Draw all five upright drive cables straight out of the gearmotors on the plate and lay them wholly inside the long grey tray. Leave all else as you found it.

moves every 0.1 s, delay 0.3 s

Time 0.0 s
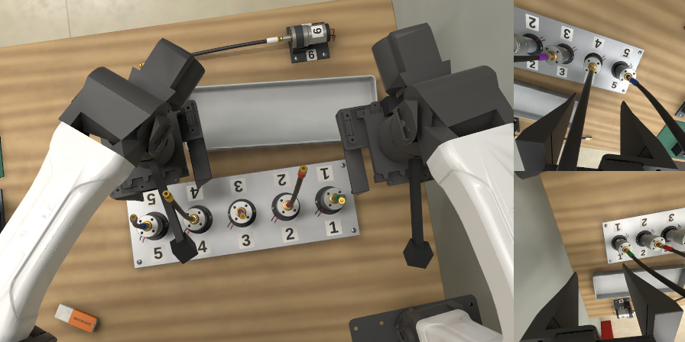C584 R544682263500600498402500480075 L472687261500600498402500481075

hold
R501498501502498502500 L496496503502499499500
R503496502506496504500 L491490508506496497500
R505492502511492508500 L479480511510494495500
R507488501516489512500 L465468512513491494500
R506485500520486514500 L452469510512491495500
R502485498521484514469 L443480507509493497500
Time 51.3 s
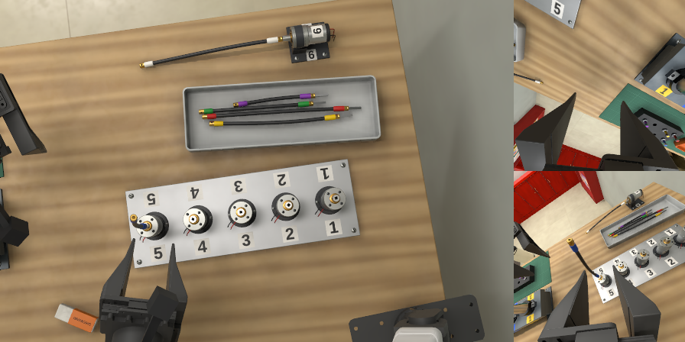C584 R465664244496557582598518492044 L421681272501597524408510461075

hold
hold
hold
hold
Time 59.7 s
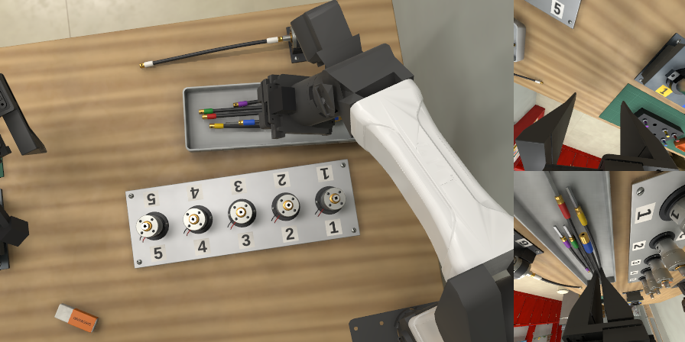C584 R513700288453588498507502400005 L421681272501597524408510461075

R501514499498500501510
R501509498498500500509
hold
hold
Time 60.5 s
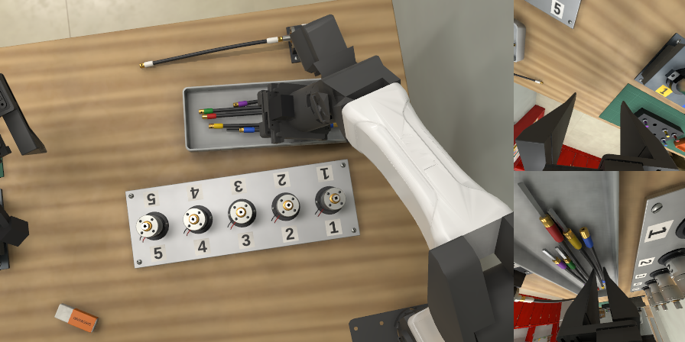C584 R512708288452588497507500400014 L420681272501597524408510461075

R502498499
R503486497499499499500
R503469490500497496500
R503454483504493493500
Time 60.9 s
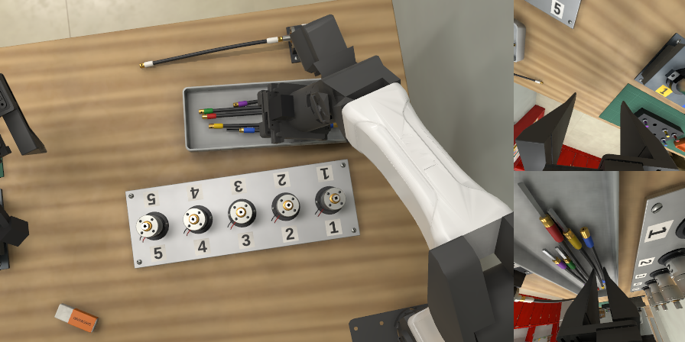C584 R512708288452588497507500400014 L421681272501597524408510461075

R503449474508488488500
R504454463509483484540
R506461458508481481540
R509466457508481480540
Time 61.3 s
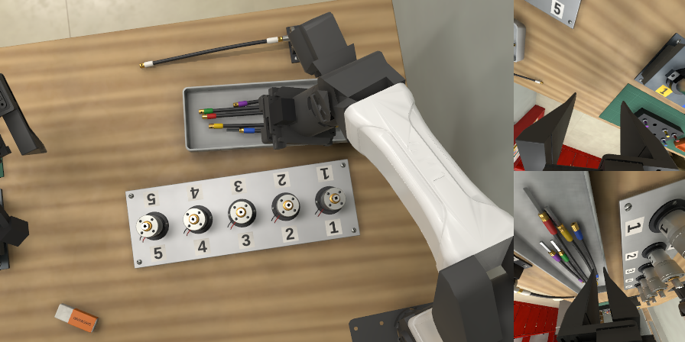C584 R514700283458591493511497401014 L420681272501597524408510461075

R509468459509482482534
R508470462509483484500
R506477472507488488500
R504484482504492492500
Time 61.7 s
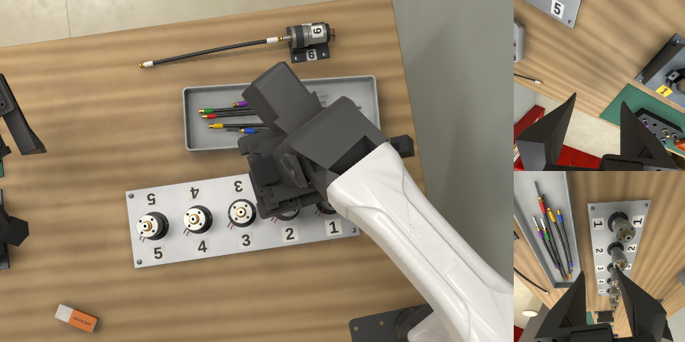C584 R516684265487599495538501407069 L421681272501597524408510461075

R502490491503496496500
hold
R499495500502500501500
hold
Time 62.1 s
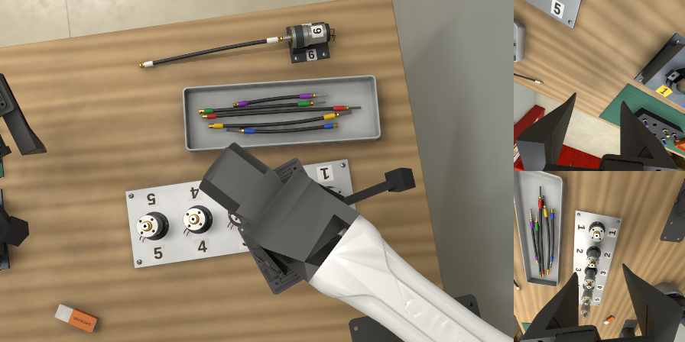C584 R518677255503600501552499415075 L421681272501597524408510461075

hold
hold
hold
hold
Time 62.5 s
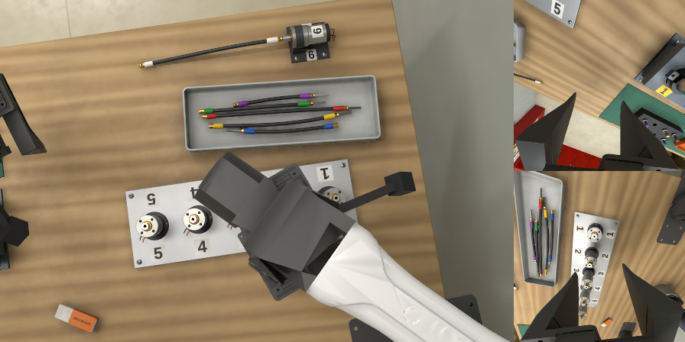C584 R518677254503600501553499415075 L420681272501597524408510461075

hold
hold
hold
hold
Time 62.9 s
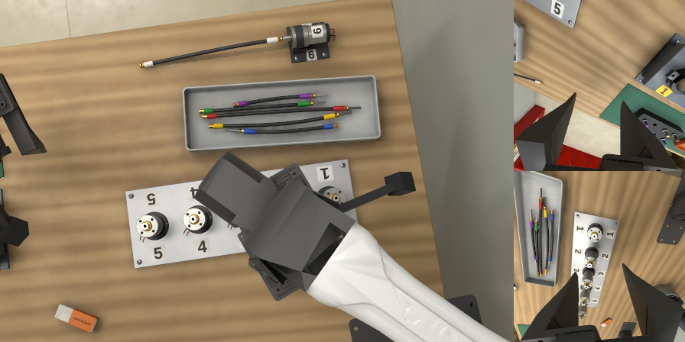C584 R519677254503600501553499415075 L420681272501597524408510461075

hold
hold
hold
hold
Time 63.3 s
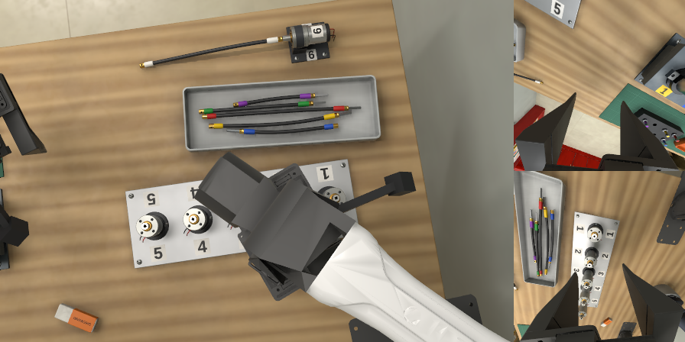C584 R519677254503600501553499415075 L420681272501597524408510461075

hold
hold
hold
hold
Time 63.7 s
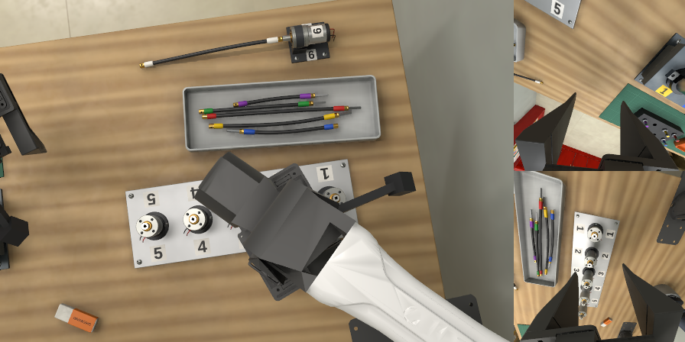C584 R519677254503600501553499415075 L420681272501597524408510461075

hold
hold
hold
hold
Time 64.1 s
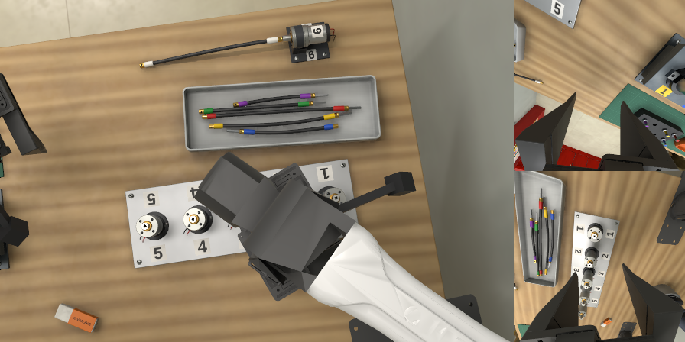C584 R519677254503600501553499415075 L420681272501597524408510461075

hold
hold
hold
hold
